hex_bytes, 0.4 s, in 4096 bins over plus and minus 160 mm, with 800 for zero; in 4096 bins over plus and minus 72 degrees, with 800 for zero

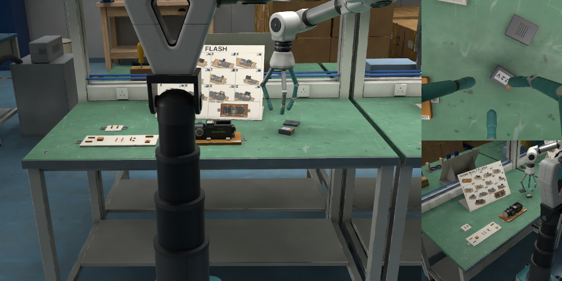R 234 505 1634, -1 100 -1, 87 0 -49, 56, tips 0 -34 199, 30 17 199, -30 17 199. Base. Camera 1398, -1 35 94, 100 2 0

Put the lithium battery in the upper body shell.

85785399C7FB80882CAE8800800800800800800800800800800800800
